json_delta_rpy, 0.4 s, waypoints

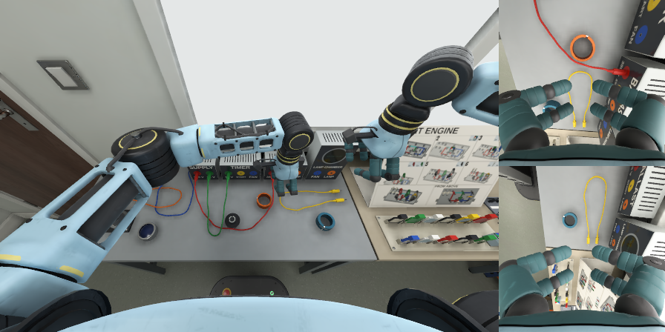R 380 -273 259, 0 1 -100, 99 11 0, 23, tips 19 -20 109, 19 20 109, -19 20 109, -19 -20 109. L 417 -103 126, 0 0 -100, 99 11 0, 23, tips 19 20 109, 19 -20 109, -19 -19 109, -19 19 109. Base. Head 0 52. Camera 129 -2 592, 61 0 -79, 0 -100 0

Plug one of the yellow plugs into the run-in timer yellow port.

{"right": {"position": {"x": 0.0, "y": 3.0, "z": 0.8}, "rotation": {"roll": -0.2, "pitch": 0.0, "yaw": 0.0}, "grip": 0.20, "thumb": {"thumb_x": 0.0, "thumb_y": -0.1, "thumb_z": 0.2}, "index": {"index_x": 0.0, "index_y": -0.2, "index_z": -0.1}, "middle": {"middle_x": 0.0, "middle_y": -0.2, "middle_z": -0.1}, "ring": {"ring_x": 0.0, "ring_y": -0.4, "ring_z": 0.1}}, "left": {"position": {"x": 0.1, "y": 2.7, "z": 0.2}, "rotation": {"roll": -0.2, "pitch": 0.0, "yaw": 0.0}, "thumb": {"thumb_x": 0.0, "thumb_y": 0.4, "thumb_z": -0.1}, "index": {"index_x": 0.0, "index_y": -0.5, "index_z": 0.3}, "middle": {"middle_x": 0.0, "middle_y": 0.2, "middle_z": 0.0}, "ring": {"ring_x": 0.0, "ring_y": -0.1, "ring_z": 0.1}}, "base": {"forward": -0.4, "left": -29.1, "turn_left": 0.1}, "head": {"pan": -0.1, "tilt": 0.0}}
